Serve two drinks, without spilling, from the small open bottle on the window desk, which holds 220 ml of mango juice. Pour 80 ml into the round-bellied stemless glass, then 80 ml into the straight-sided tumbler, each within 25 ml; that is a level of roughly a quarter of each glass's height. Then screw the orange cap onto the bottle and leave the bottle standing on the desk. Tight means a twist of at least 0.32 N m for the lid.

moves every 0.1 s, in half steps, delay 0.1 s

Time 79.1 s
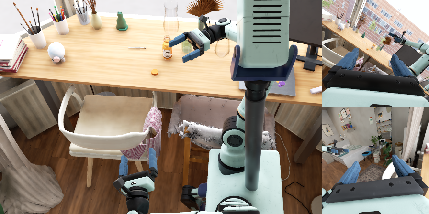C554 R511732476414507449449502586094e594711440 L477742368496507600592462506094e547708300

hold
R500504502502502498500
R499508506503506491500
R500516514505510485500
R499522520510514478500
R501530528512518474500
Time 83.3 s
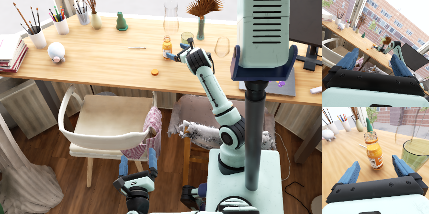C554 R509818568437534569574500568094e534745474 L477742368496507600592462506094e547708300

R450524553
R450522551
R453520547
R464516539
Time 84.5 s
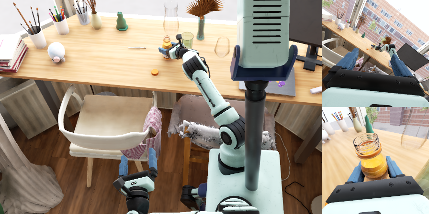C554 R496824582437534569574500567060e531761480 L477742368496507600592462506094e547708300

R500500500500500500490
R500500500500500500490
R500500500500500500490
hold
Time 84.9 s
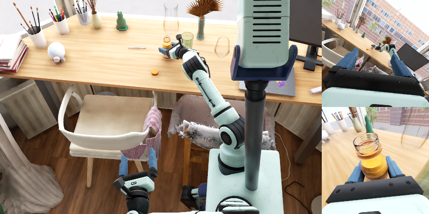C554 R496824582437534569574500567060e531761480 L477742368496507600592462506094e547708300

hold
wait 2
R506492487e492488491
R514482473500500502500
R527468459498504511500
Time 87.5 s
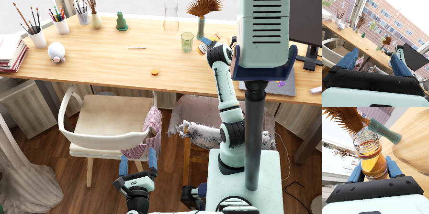C554 R554812577441521578557579522060e556750485 L477742368496507600592462506094e547708300

hold
hold
hold
hold
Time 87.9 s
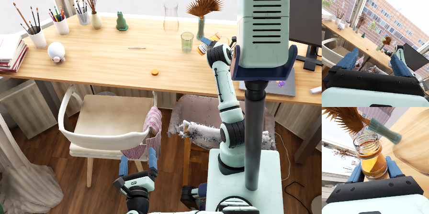C554 R554812577441521578557579522060e556750485 L477742368496507600592462506094e547708300

hold
hold
R502496500496500511500
R504494501493500519500
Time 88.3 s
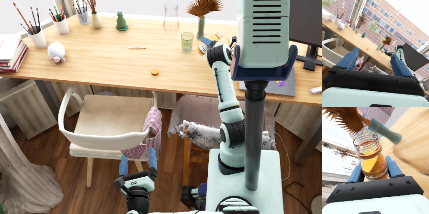C554 R554812577441521578557579522060e556750485 L477742368496507600592462506094e547708300

R504492501491500528500
R500490500491500528500
R500490498490500524500
R498490498491500520500
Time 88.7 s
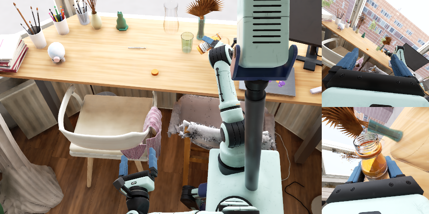C554 R554811577438516577544588517060e559751486 L477742368496507600592462506094e547708300

R500490498493500519500
R498490500494500521500
R500490498494500521500
R500488500493500519500
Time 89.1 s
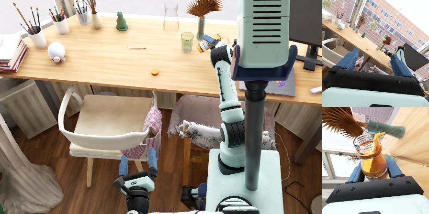C554 R554809577437512577533594513060e560751486 L477742368496507600592462506094e547708300

R500490498495500515500
R498492500496500511500
R498494500497500509500
R500494500497500507500
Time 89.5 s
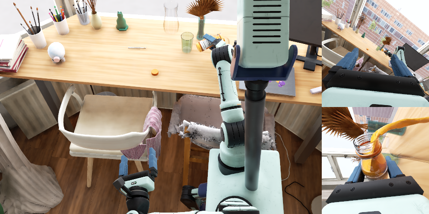C554 R554808577436509576524597509060e561751486 L477742368496507600592462506094e547708300

hold
R500494498499500504500
R500494498499500506500
hold
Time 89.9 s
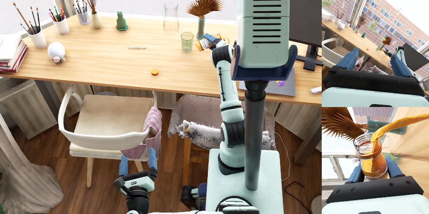C554 R554807577436508576521597508060e562751486 L477742368496507600592462506094e547708300

R500496500499500504500
R500496500499500504500
R500496500497500505500
R500496500497500505500
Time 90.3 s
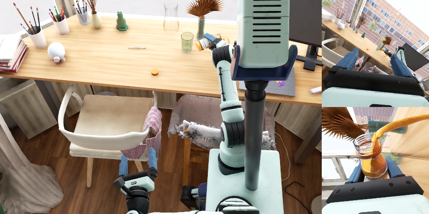C554 R554807577435507576519598507060e562751486 L477742368496507600592462506094e547708300

R500496500499500504500
R500496500499500504500e494504501
R500496498499500504500
R500496498499500504500
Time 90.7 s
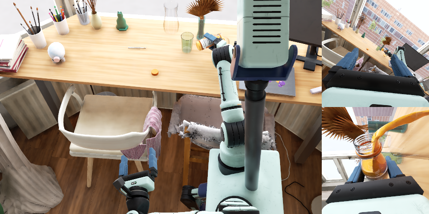C554 R554807577435506576516599506060e562752486 L477742368496507600592462506094e547708300

R500496500499500504500
R500496500
R500496500
R500496498500500502500
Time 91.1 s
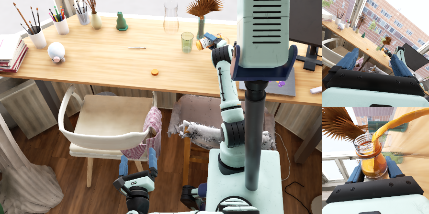C554 R554806577435505576514599505060e562752487 L477742368496507600592462506094e547708300

hold
R500498500
hold
hold
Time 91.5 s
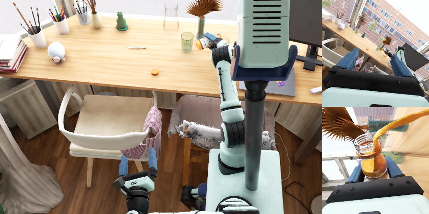C554 R554806577435505576513599505060e562752486 L477742368496507600592462506094e547708300

hold
hold
R500502498501500494500
R500506498504500487500
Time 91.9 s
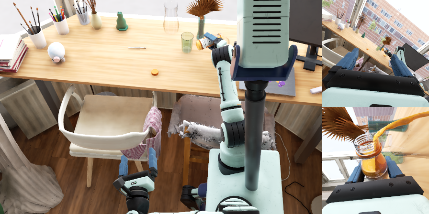C554 R554806577435505576514599505060e562752487 L477742368496507600592462506094e547708300

R500510500508500478500
R502512500511500472500
R502514500511500470500
R502512500511500470500
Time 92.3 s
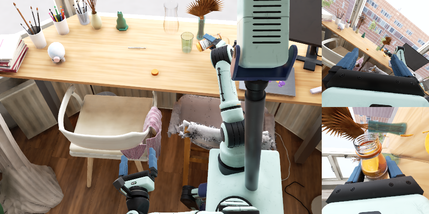C554 R554808577436510576527596510060e561752486 L477742368496507600592462506094e547708300

R502508500
hold
hold
R500500500500500500500
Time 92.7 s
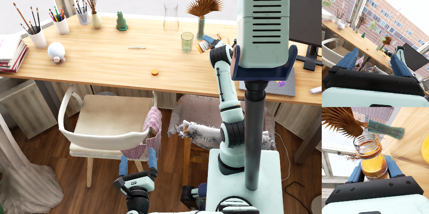C554 R554810577437514577537592514060e559751486 L477742368496507600592462506094e547708300

hold
hold
hold
hold
